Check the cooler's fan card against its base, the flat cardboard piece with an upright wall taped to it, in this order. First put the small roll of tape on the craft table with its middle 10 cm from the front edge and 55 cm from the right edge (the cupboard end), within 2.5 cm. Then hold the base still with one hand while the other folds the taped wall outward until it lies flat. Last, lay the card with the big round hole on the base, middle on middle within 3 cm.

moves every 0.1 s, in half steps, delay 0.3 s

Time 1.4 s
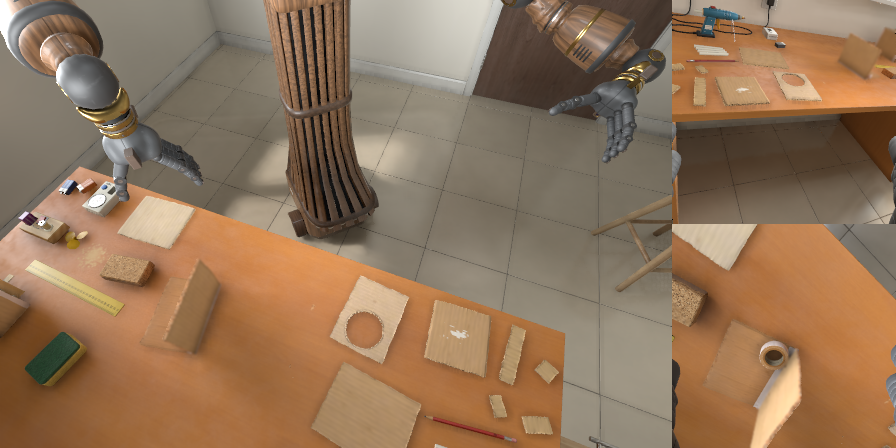C557 R407634366500600500592500539126t500425645i523574647m500574647r477574647e359547431 L633632396428519433430482570126t500576645i523426647m500426647r477426647e611598488

hold
Ri500503499r500503499
Ri500511495r500511495
Ri500517491r500517491
Ri500521487r500521487
Ri500517489r500517489
Ri500511492r500511492
Ri500507494r500507494
Ri500504496r500504496
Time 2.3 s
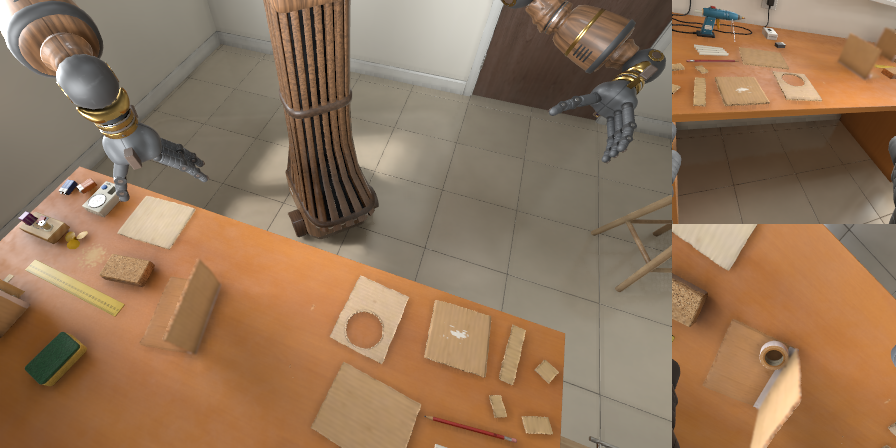C557 R407634366500600500592500539126t500425645i523589639m500574647r477589639e359547431 L633632396428519433430482570126t500576645i523426647m500426647r477426647e611598488

hold
hold
R504500501500500497500
R510502503501500496500
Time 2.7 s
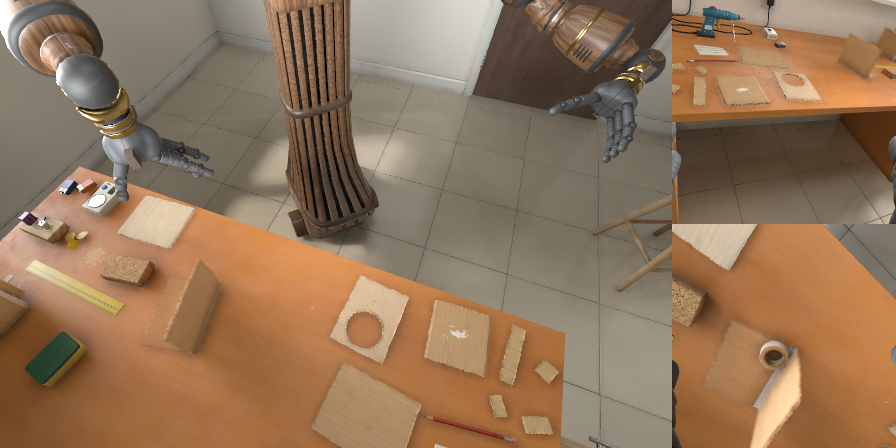C557 R407634366500600500592500539126t500424645i523601630m500574647r477601630e359547431 L633632396428519433431482570126t500576645i523426647m500426647r477426647e611598488

R515502504502500491500e499504502
R521504506501500488500 L499498502
R526504505501500486500
R534504505502500481500e499508502
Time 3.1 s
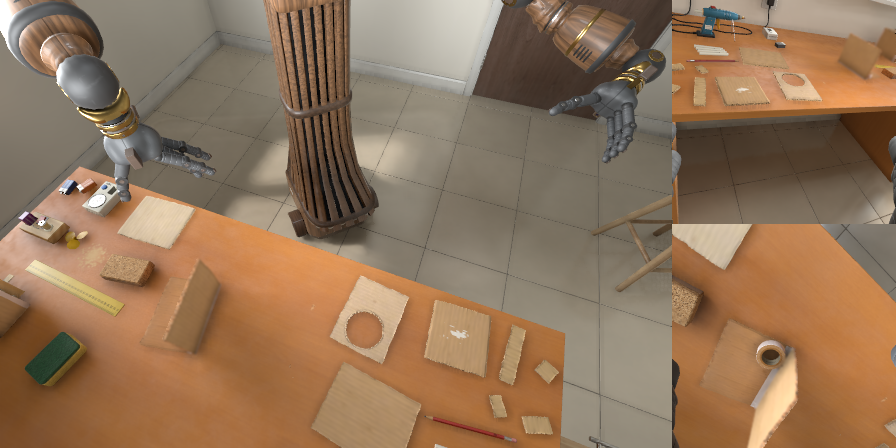C557 R408634366502600500592498539126t500424645i523602629m500574647r477602629e359547431 L633632396428519433431482570126t500576645i523426647m500426647r477426647e611598488

R538502506501500478500
R544502505501502476500
R549500505502502471500
R553496503501504468500
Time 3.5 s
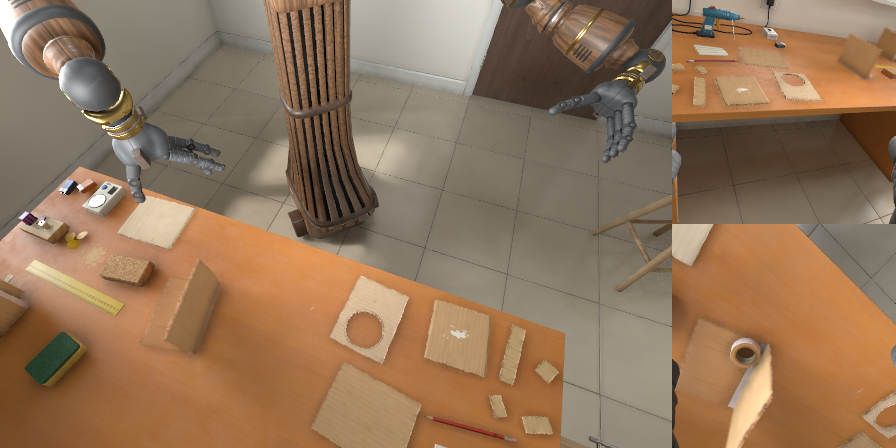C557 R414635367513599502591487539126t500424645i523602629m500574647r477602629e359548432 L633632396428519433431482570126t500576645i523426647m500426647r477426647e611599488

R554492501500506467500
R557488498498506466500
R558484493496508465500
R557480488496512462500
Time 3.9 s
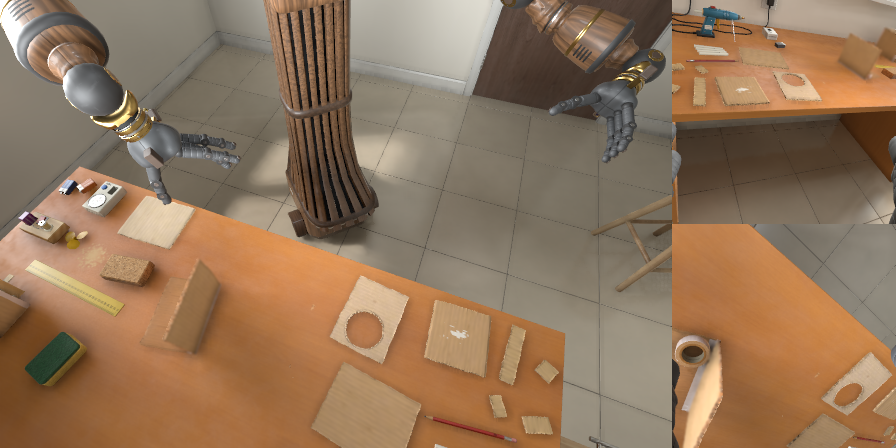C557 R425635368533594503587468537126t500424645i523602629m500574647r477602629e359552433 L633632396428519433431482570126t500576645i523426647m500426647r477426647e611599488

R554476485497516460500
R550472480496518459500
R543470473494520461500
R537468468495524464500
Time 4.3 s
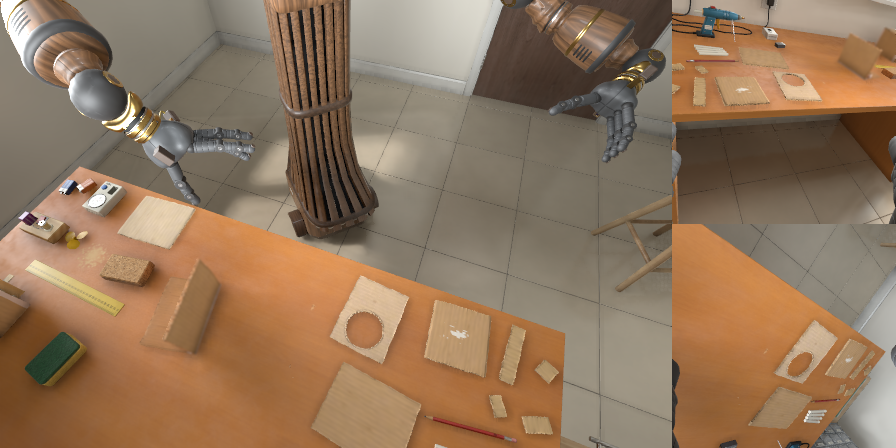C557 R438631367558582498578446532126t500424645i523602629m500574647r477602629e358553434 L633632396428519433431482570126t500576645i523426647m500426647r477426647e611599488

R529466462495528464500
R518468456496532465500
R509472452497534468500
R497476448497538470500
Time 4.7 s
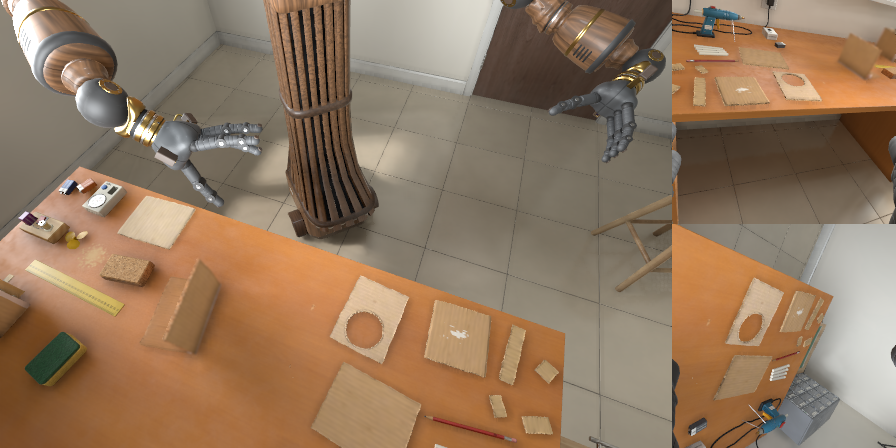C557 R449624361578561485563426523126t500424645i523602629m500574647r477602629e358557436 L633632396428519433431482570126t500576645i523426647m500426647r477426647e611599488

R485478444502542471500
R474476438504544471500
R465472431507546470500
R457470427512546471500
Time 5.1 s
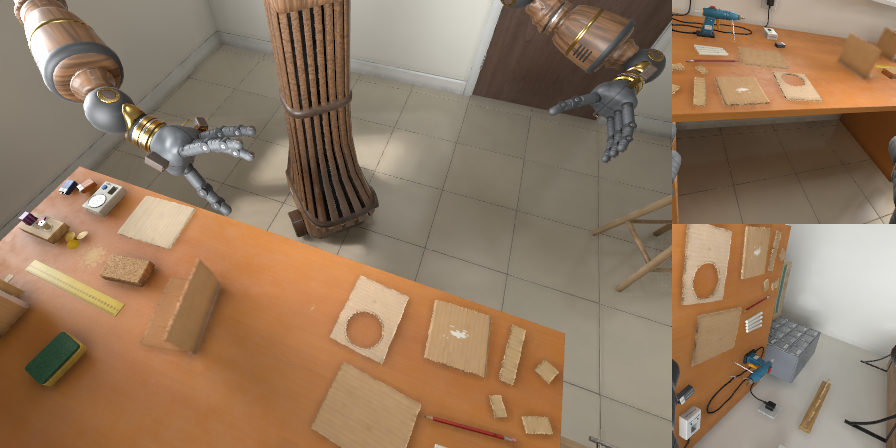C557 R451617349583540462547412509126t500424645i523602629m500574647r477602629e358563438 L633632396428519433431482570126t500576645i523426647m500426647r477426647e611599488

R453474429514546471500
R447482435517546470500
R443492442519546472500
R443502452523544472500
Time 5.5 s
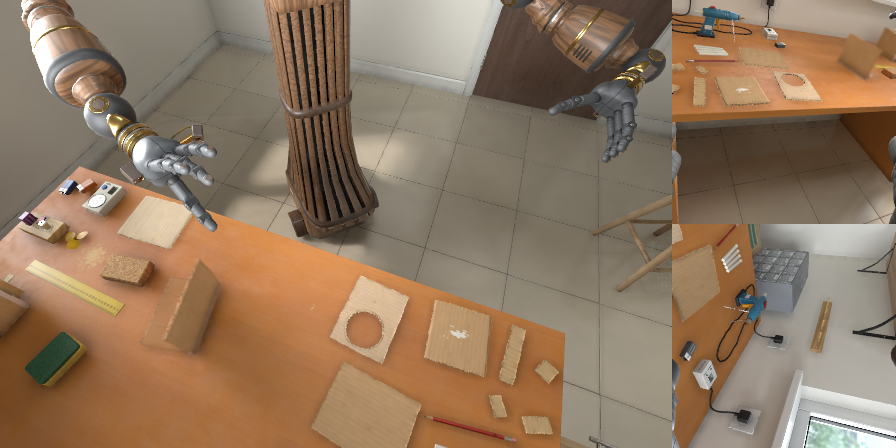C557 R443611334573526437526404490126t500424645i523602629m500574647r477602629e359567440 L633632396428519433431482570126t500576645i523426647m500426647r477426647e611599488

R446508459525540474500
R450516467525538474500e510524500 Le500496497
R455522473528536473500
R460530483530532473500 L500498500
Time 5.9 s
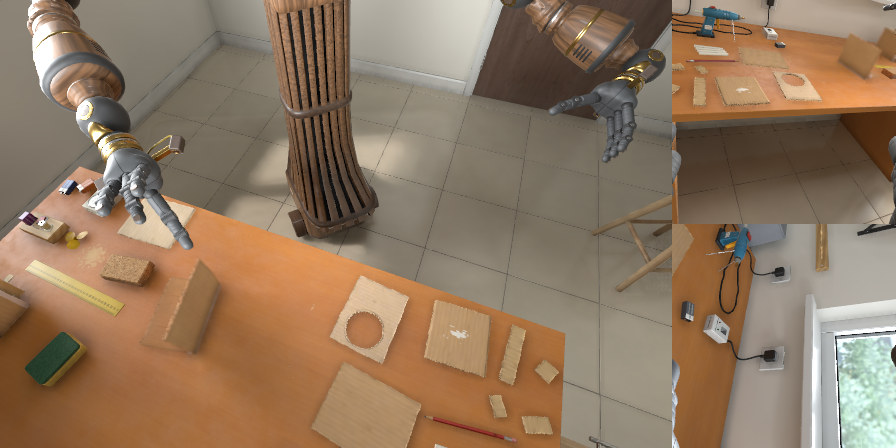C557 R431609320553524419498405470126t500424645i523602629m500574647r477602629e360571440 L633632396428519433431482570126t500576645i523426647m500426647r477426647e611599488

R467536490532528474500
R467536500532526477500
R465540504534524481500
R463546500536524485500 L502498504
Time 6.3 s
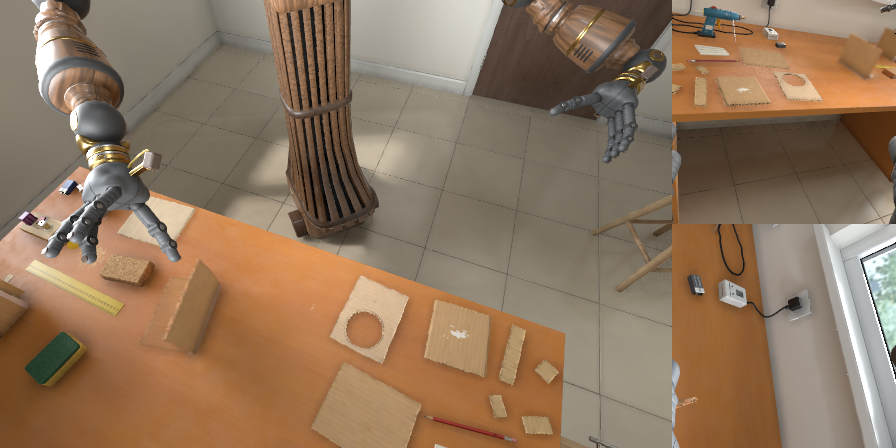C557 R420614313536534413469417454126t500424645i523602629m500574647r477602629e362576439 L633632395428519433430482569126t500576645i523426647m500426647r477426647e611598488

R460552497537522490500
R462552501538518493500 L502502497
R467548510535512494500
R472540521533510492500
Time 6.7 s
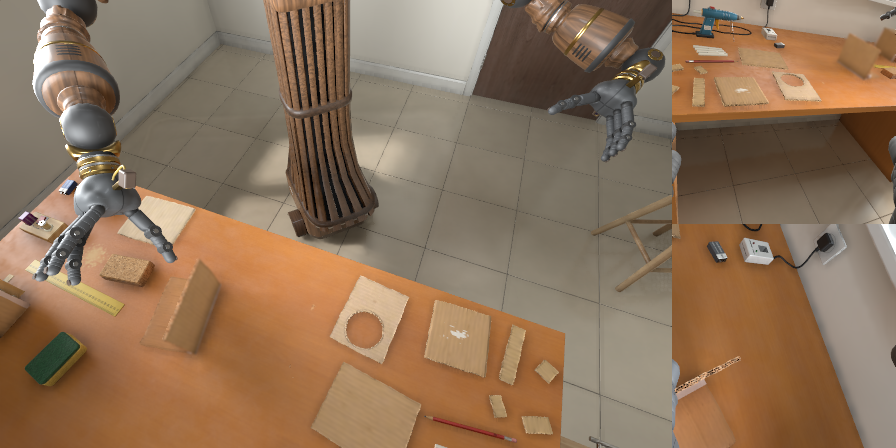C557 R411624314526553419447438443126t500424645i523602629m500574647r477602629e364580439 L632631396428518433431482570126t500576645i523426647m500426647r477426647e611599488

R477534528532508491500
R486532525530504490500 L500498500
R497528520527500490500
R504522521526498489500 L500500497
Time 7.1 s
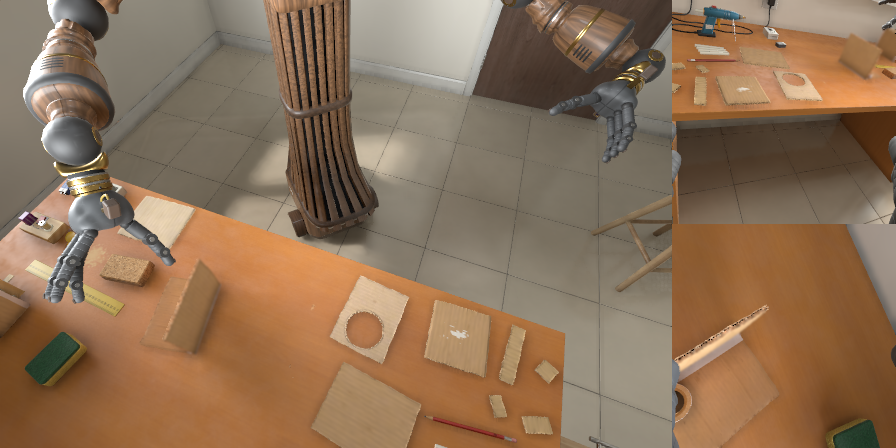C557 R404636316521572434438458434126t500424645i523602629m500574647r477602629e368584436 L633632396428519433430482569126t500576645i523426647m500426647r477426647e611598488

R506516522523498490500
R508510523520498490500
R509508522517496490500 L499498504
R510506517514496491500 L500500503
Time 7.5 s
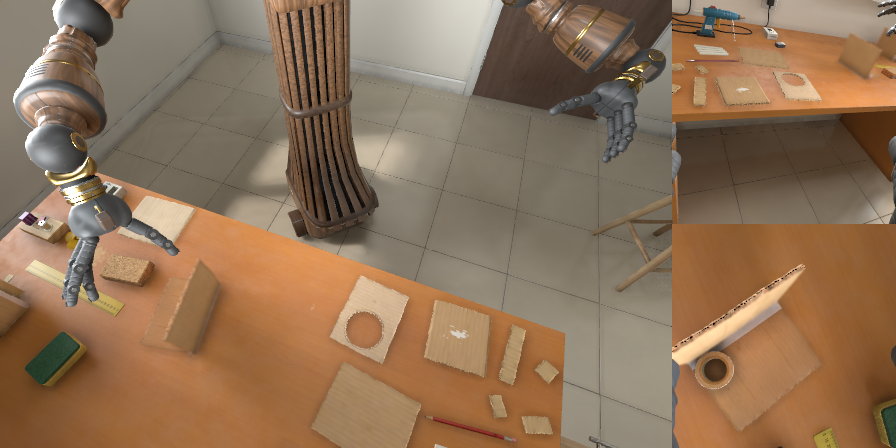C557 R403642321527583451435478428126t500424645i523602629m500574647r477602629e370586434 L633632395428519433431482570126t500576645i523426647m500426647r477426647e611598488

R510504513512496491500
R507502510508498493500
R506500509506498495500
hold
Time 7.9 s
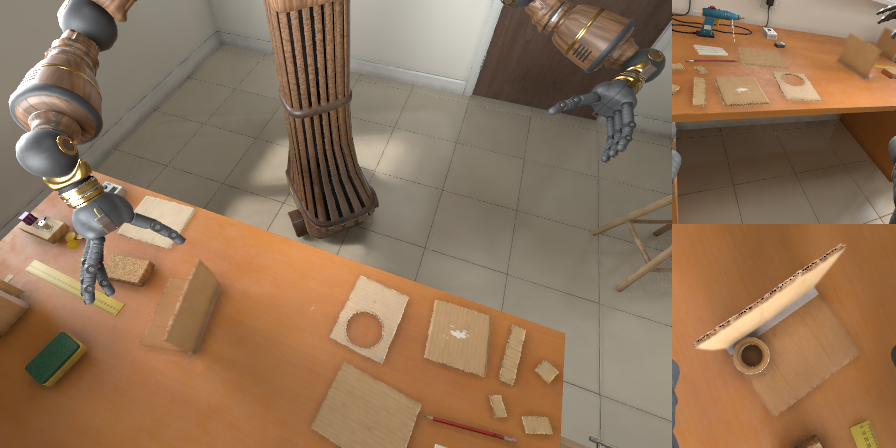C557 R405644326534586463435493424126t500424645i523602629m500574647r477602629e372587432 L633632396428519433430482570126t500576645i523426647m500426647r477426647e611598488

R502500501
hold
L500498500
R499498502
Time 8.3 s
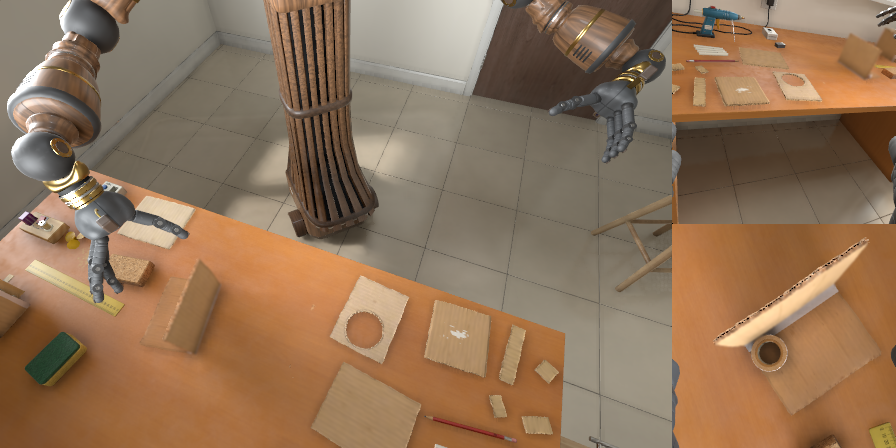C557 R407645328538587468436500423126t500424645i523602629m500574647r477602629e373588432 L633632395428519433431482570126t500576645i523426647m500426647r477426647e611598488

L500500500
R499506502t500507500m500493500
R498520503t500512500m500488500
R496536505t500511500m500489500
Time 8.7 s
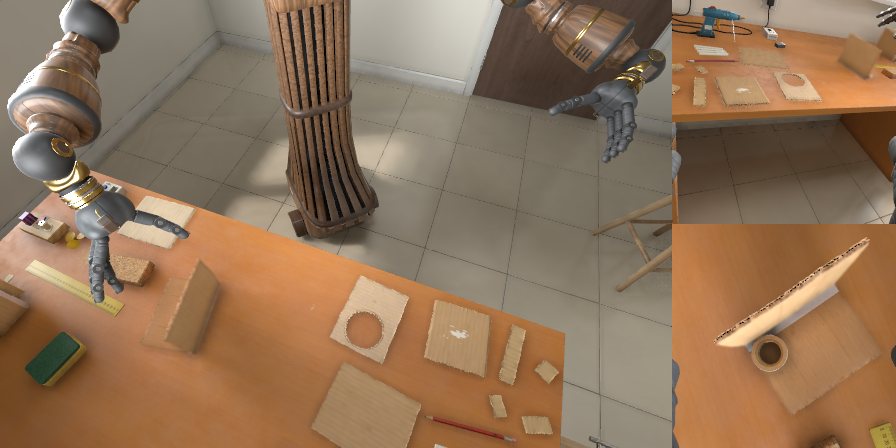C557 R407645328538587468436500423126t500424645i523602629m500574647r477602629e373588432 L633632395428519433430482570126t500576645i523426647m500426647r477426647e611598488

R495552506t500509499m500490499
R494560508499500502500t500507499m500489499
R491562508498500503500t500506500m500489500
R491564508t500506500m500488500
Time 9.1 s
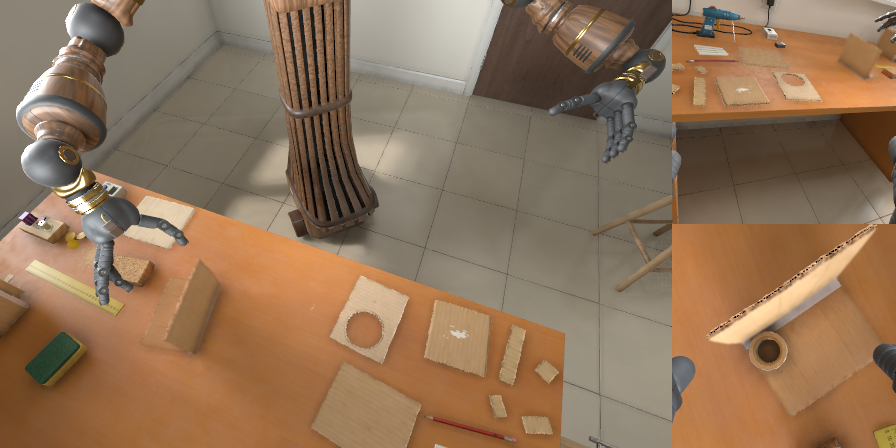C557 R406651329538587468436500423109t500435645i523602629m500562647r477602629e374590432 L633632396428519433430482570126t500576645i523426647m500426647r477426647e611598488

R494564508497500500500t500507500m500487500
R494562508t500508500m500488500
R491562508498500503500t500509500m500488500
R492554507t500509500m500488500
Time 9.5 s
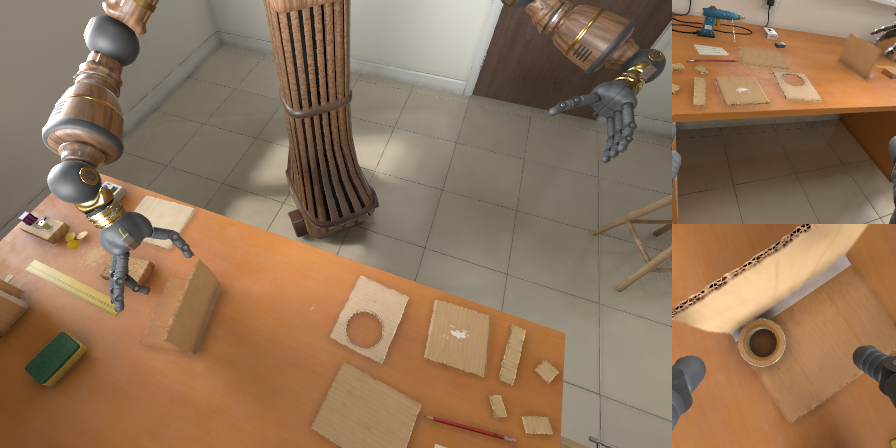C557 R404665330537587467437498423088t500442645i523602629m500548647r477602629e379597434 L633632396428519433430482570126t500576645i523426647m500426647r477426647e611598488

R496542505t500509500m500488500
R498526503t500509500m500488500
R499510502t500509500m500488500
R499500502t500509500m500495500
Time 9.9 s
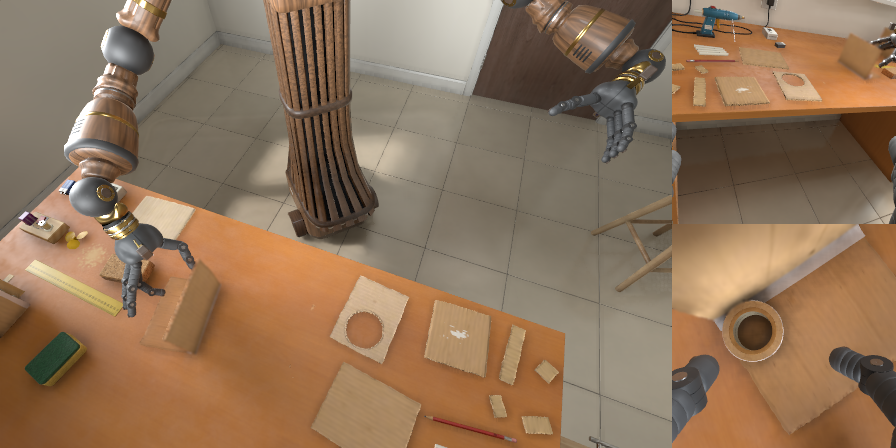C557 R403678332537587466437496423065t500451645i523602629m500534647r477602629e384602434 L633632395428519433430482570126t500576645i523426647m500426647r477426647e611598488

Rt500511500m500495500
Rt500512500
Rt500512500
Rt500513499
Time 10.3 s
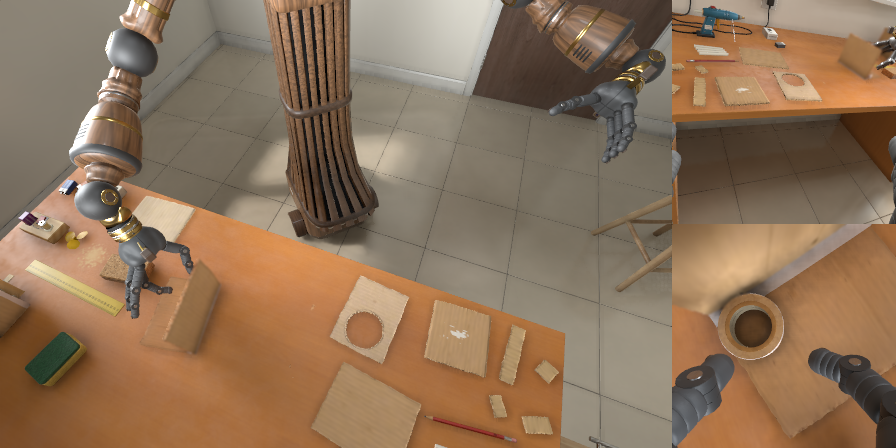C557 R403681332536587466437496423044t500461645i523602629m500523647r477602629e386604434 L633632395428519433431482570126t500576645i523426647m500426647r477426647e611598488

Rt500506498i500500501m500491497r500500501
Rt500503500m500499500
R506506495t500504499m500495499
R514516491t500508498i500494505m500492497r500494505
